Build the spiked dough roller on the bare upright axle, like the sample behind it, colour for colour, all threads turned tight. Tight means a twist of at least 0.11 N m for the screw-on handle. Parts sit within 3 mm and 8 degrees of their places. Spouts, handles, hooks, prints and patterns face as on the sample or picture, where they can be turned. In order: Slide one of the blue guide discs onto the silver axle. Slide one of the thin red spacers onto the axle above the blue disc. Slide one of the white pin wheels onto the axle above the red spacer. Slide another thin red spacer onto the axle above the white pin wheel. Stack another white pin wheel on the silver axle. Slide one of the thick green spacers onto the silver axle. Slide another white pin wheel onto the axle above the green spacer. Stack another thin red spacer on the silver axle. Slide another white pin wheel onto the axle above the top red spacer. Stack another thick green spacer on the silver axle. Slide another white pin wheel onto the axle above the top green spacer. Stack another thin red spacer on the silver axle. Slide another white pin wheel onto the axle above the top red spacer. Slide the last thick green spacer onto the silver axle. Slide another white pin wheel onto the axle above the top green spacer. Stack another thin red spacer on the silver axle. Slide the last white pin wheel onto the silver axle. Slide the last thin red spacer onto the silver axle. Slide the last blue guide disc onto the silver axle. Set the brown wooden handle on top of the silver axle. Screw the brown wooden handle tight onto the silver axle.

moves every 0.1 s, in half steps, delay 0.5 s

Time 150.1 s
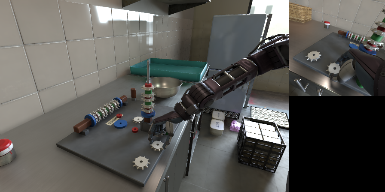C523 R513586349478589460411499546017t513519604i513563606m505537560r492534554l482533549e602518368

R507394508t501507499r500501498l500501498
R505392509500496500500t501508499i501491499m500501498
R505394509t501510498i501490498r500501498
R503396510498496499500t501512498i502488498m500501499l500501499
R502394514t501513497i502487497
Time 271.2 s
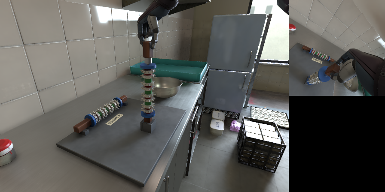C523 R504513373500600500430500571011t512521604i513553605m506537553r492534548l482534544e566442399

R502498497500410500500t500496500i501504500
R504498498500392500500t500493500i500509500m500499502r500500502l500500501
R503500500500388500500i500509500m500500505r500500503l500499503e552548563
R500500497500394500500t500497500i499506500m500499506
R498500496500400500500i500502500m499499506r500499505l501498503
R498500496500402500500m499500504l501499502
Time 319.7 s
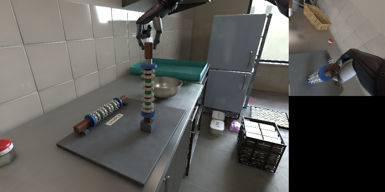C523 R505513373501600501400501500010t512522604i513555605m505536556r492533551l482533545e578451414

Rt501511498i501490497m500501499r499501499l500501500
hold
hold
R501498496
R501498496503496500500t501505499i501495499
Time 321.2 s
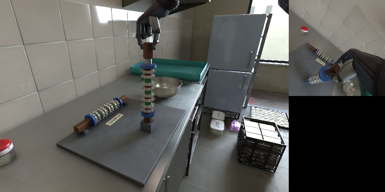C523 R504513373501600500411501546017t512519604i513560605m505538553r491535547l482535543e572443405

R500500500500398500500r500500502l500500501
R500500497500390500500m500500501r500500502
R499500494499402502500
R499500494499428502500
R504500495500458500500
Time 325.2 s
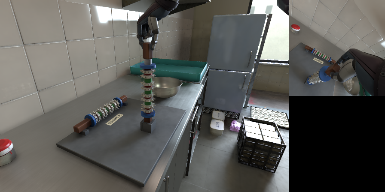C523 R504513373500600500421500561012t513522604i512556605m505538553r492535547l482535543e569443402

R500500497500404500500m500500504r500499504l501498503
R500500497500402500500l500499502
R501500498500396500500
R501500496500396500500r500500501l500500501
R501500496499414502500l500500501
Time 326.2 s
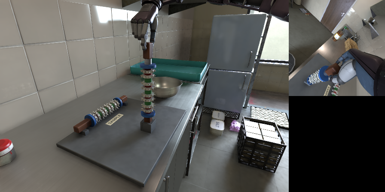C523 R505513373501600501462501408023t513514604i513564605m505536562r492533555l482532549e572471420

R500498497502506501500t500505500i500495500
R500498497502514501500
R501498496500530500500t500505500
R502500497500546500500t500504500i500496500
R502500497500574500500t500504500i500496500e548470517
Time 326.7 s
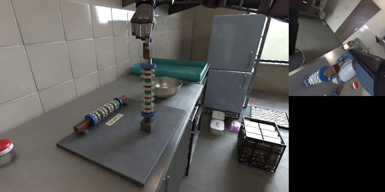C523 R505513373500600500487500401023t513514604i513564605m505536562r492534555l482532550e567473418

R502498497502596501500t500504500i500496500
R502496494500602500500t500501500i500499500e550432498
R502498494499596502500t501506499i501494499m500500499r500500499
R501498496499592502500t501510497i501490497m500500497r500500497l501500498e519416466
R501498496500592500500t501512497i501488497e502438468
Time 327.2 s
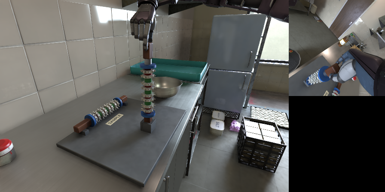C523 R504514373500600500468500405016t513519604i513559605m505536562r492534555l482532550e571472420

R500498497500594500500t501512497i501488497m500500497e484466472
R497498498499602502500m500500497r500500498l501500498
R498498499499610502500r500500498
R498498496500614500500m500500497r500500498l500500498e439452422
R499498494502612501500r499500498l500500498e437448408
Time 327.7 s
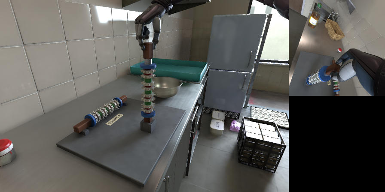C523 R505514373500600501408500461011t513522604i513556605m505536561r492534554l482532549e580455418

R501498496502590501500e451458416
R501498498500564500500m500500498r500500498l500501498e470470434
R501498498500534500500
R501498498
R501498498500502500500m500501499r500501499l500501499
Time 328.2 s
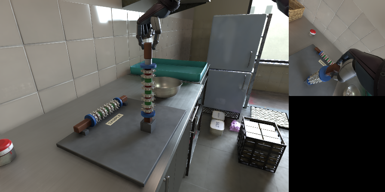C523 R505514373500600500413501549010t512523604i512555605m505536557r492533551l483532546e571445406

hold
R501498496t501510497i502491497
R501498496501494498500t501504499i501496499
R501498496501484498500t500499500i500501500m500499501r500499501l500499501
R502498497500452500500t500497500i500503500
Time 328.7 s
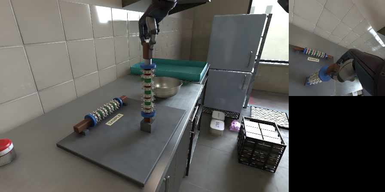C523 R504513373500600500446499584010t512523604i512555605m506536554r492533549l482533544e564438392

R502500497498414499500t500495500i500505500
R504500498498390499500t500492500i500508500m500500503r500500502l500500501e559548597
R503500500500384500500t500494500i500506500m500500505r500500502l500500503
R500500500499390502500t500497500i500503500m500500505r500501504
R498500496499398502500m500500505r500500503
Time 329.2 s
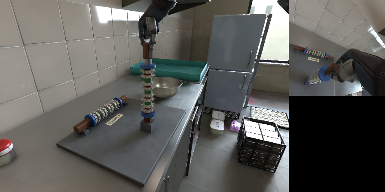C523 R504513373500600501443500582012t513522604i513556605m506537553r492534548l482534543e564438393

R498498493500404500500l500500502e522568550
R498498496500404500500m500500503r499500503l501500503
R500500500500402500500
R500500500500398500500
R500500497500394500500r500500501l500500501
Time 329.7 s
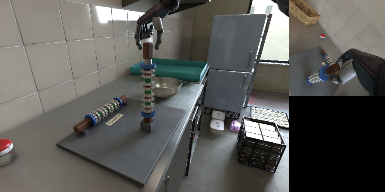C523 R505514374501600500400501507023t513515604i513564605m506536558r492533551l482533546e577449413

R499500494499410502500
R501500496499436502500
R502500497500466500500
hold
hold
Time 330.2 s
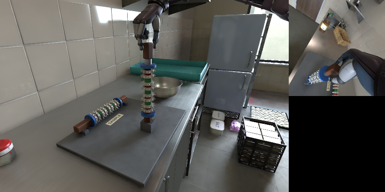C523 R505513373501600501431501428023t513515604i513564605m506536562r491534555l482533550e577467422

R501498496502500501500
Rt500505500i500495500
R501498496500504500500
R501500498500512500500i500495500
R501500498500526500500t500504500i500495500e519486508
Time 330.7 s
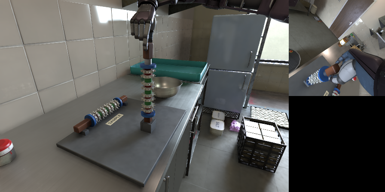C523 R504514373500600500473500404023t513515604i513564605m506536563r492534556l482533550e569474420

R502500497500542500500t500504500i500495500
R502498497502564501500
R502498497502584501500t500501500
R501498496500594500500t500505499i501494499m500500499r500500499l500500499e538442497
R501498496500596500500t501509498i502490497m500500497r500500497l500500498
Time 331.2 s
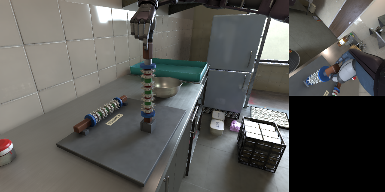C523 R504513373500600500470500405016t513519604i513560605m506536563r492534556l482533550e570474420

R501498496500594500500t501511497i501489496l501500498
R501498496499594502500t501512497i501488496m500500497l501500498
R500498497499596502500i501489497m500500497r500500498l501500498e481446460
R500498497499598502500r500500498
R498498496500596500500t502512497m500500497r500500498l500500498
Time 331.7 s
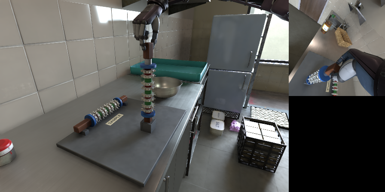C523 R504514373500600501421501438012t513521604i513556606m506536562r492534556l482533550e579464422

R498498496502594501500e448464440
R500498497502580501500m500500497r500500498l500500498
R501498496500560500500e468472450
R502498497500534500500
Rm500501498r500501498l500501498
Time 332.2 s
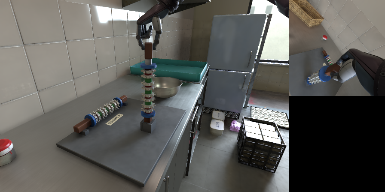C523 R505514373500600500402500518010t512522604i513554605m506536558r492533552l483533547e576450413

hold
R500498497500500500500
Rt502511497i501490497r500501499
R501498496500496500500t501505499i501495499
R501498496500488500500t500499500i500501500r500500501
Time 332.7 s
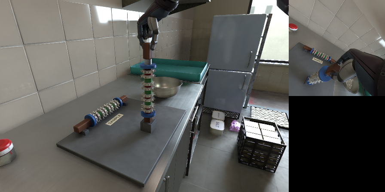C523 R504514373500600500429500571010t512522604i513554605m506536554r492533549l482533545e566443400

R502498497500456500500t499497500i500503500r500499501e527508531
R502498497500418500500t499495500i500504500
R502498497498394499500t500492500i500508500m500499503r500500502l500500502
R503500500498386499500t500495500m500499506r500500503l500499502e557546567
R500500500500392500500m500498506r500499503l500499505
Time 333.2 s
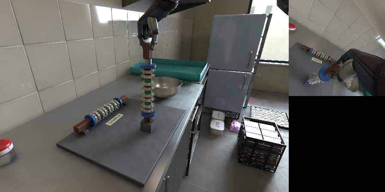C523 R504514373500600501429500571011t513522604i513555605m506537553r492535547l482534543e566443400

R498498496499400502500m500500505r500500505
R496498495499402502500m499501504
R498500499500402500500l501499502
R500500500500400500500l500500501
R501500498500394500500m500500501r500500501l500500501
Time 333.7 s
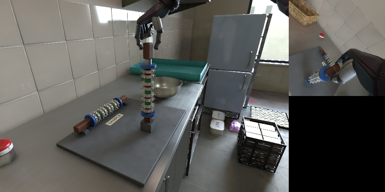C523 R505514373501600500400501508022t512515604i513563605m506536555r492534550l482534544e577449413

R501500496500392500500l500500501
R501500493499412502500
R501498493499438502500e458516480
R502498497500466500500
hold
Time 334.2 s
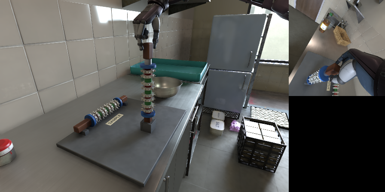C523 R505513374501600501430501429023t512515604i513564605m505537561r492534555l482532549e577465421

R501500498502498501500
hold
R501500496t500505500i500495500
R501500496500506500500
R502498497500514500500i500495500
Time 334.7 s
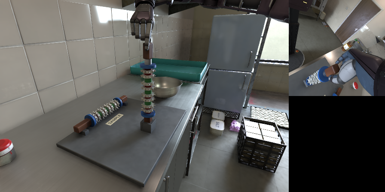C523 R504513373500600500489500401023t512515604i513564605m505537562r492534555l482532550e566474418

R502498497500528500500t500504500i500495500
R501498498500546500500t500499500i500495500
R501500498502574501500t500502499i500497499e549468518
R502500497502598501500t501506499i501494498m500500499r500500499l500501499
R504498495500604500500t501513498i501489497m500500497r500500497l501500498
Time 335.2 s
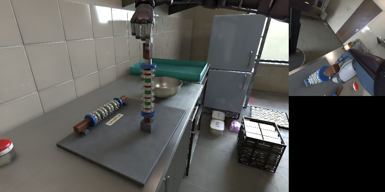C523 R504514373500600500489500401019t512518604i513561605m505537562r492534555l482532550e566474418

R502496494499600502500t501512498l501500498e535424484
R499498494499596502500t501510498i501490498m500500497l501500498
R501498496500594500500t501510497i501489497m500500497r500500498l500500498e503438470
R501498496500594500500r500500498l500500498e485466473
R498498499499604502500m500500497r500500498l500500498
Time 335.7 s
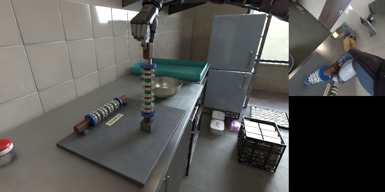C523 R504514374500600501441501419013t513520604i513556605m505537562r492534555l482533550e576468421

R498498499499610502500i502489497r500500498
R498498496500616500500m500500498r499500498l500501498e439450425
R499498494502610501500m500500498r499500498e439446409
R499498494502588501500e455450412
R500498497500560500500e474460426
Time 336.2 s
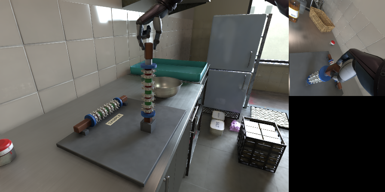C523 R505514373501600501400501491010t512523604i513555605m505537557r492534552l482533546e579452416

R501498498500532500500t502511498m500501499r500501499l500501499
hold
hold
R501498498
Rr500501499
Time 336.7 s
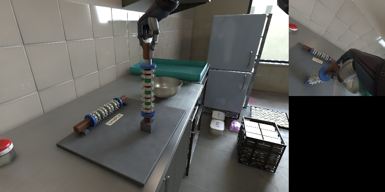C523 R504514373500600500433500574010t512522604i513554605m505537554r491534549l482534544e566441397

Rt502510497i501490497
R501498496500496500500t501505499i500495499
R501498496500488500500t500499500i500501500r500499501
R502498497500460500500t500498500i501502500
R502498497500422500500t500496500i501504500e542530573
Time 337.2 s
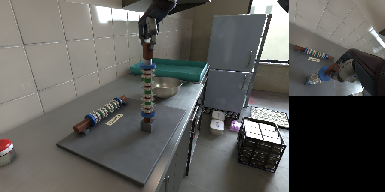C523 R504514373500600500444500583011t512523604i513554605m505538553r492534548l482535543e564438392

R501500498500394500500t500492500i500507500m500499503r500500502l500500501
R502500501500386500500i499508500m500499506r500499502l501498502
R501500498500388500500t500496500i499505500m500499506r500500504l500498504
R501498496500396500500m500500505r500500503l500499503
R498498493500402500500m500500504r500499503l500500502e521572554
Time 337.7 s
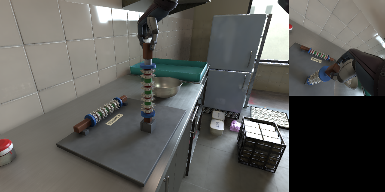C523 R504513373500600500428500570014t512521604i513557605m505538553r492534548l482535543e566438395

R498498496500404500500r500500502l500500501
R500502500500402500500r500500502l500500501
R500500500500396500500l500500501
R500500497500390500500r500500502l501500501
R499500494500406500500l501500502
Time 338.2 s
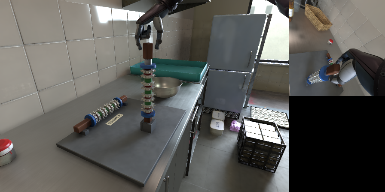C523 R505513373500600501402500481024t512514604i513564605m505537560r492534552l482533547e579451415

R499500494499430502500
R502498497500462500500
R505498496500486500500
hold
hold
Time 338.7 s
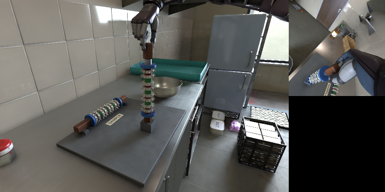C523 R505513373500600500454501411024t512514604i513564605m505537562r492533555l482533548e574470421

R500500497500506500500t500504500i500497500
R498500496500514500500t500505500i500495500e510490503
R500500497502528501500
R502498497502544501500t500504500i500495500
R502498497500564500500t500504500i500495500
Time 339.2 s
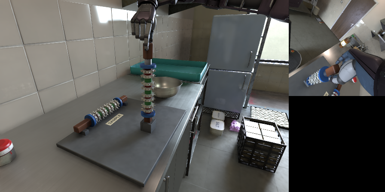C523 R505513373500600500476500403024t512514604i513564605m505537562r492533556l482533550e569474420

R502498497500582500500t500504500i500495500e541458506
R501498496500592500500t500504500
R501498496500594500500t500503499i500496499
R501498496500596500500t501507498i501492498m500500498r500501498l500500499e514428473
R501498496499596502500t502511497i502488497m500500497r500500497l500500498
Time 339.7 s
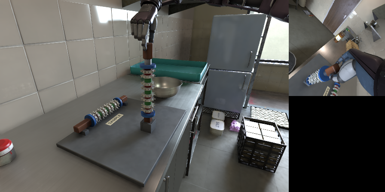C523 R504514373500600500453500412016t512519604i513559605m505537562r492533556l482533550e572471421

R500498497499596502500i502490497
R500498497500596500500t502512497i501489497m500500497r500500498l501500498
R500498497502596501500r500500498l501500498
R498498496502594501500t505512497m500500497r500500498e449460438
R500498497500578503500t507512497r500500498l500500498
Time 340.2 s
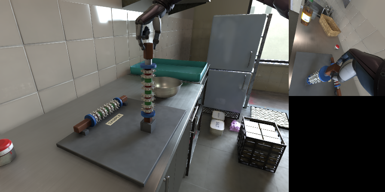C523 R505514373501600501404501473011t512522604i513555605m505537561r492534555l482533549e580457419

R500498497500558500500
R501498498500484500500t512512498m500500498r500500498l500500498
Rt514512498m500500498r500500498
hold
R502500497t511513497i500490497m500501498r500501499l500501499
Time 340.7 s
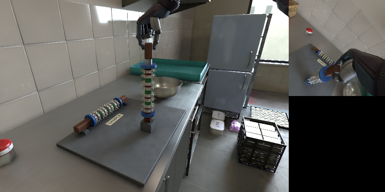C523 R504514373500600501415500553010t506522604i513554605m505537557r492533551l483533546e571446407

hold
Rt507508498i500494498
Rt502502500i500498500m500499501r500499500l500499500
Rt500498500i500501500
Rt500496500i500503500
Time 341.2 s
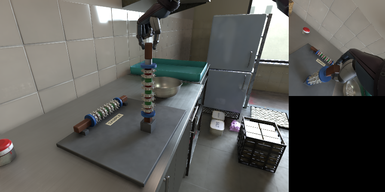C523 R505514374500600500414500551011t508522604i514554605m505537554r492533549l482533544e570446406

Rt501494500i500507500m500500501r500500501l500500501
Rt503488500i500514500m500500504r500500502
Rt504491500i500512500m500500505r500501504l500500503
Rt504495500i500507500m500500505r500500503l500500503
Rm500500505
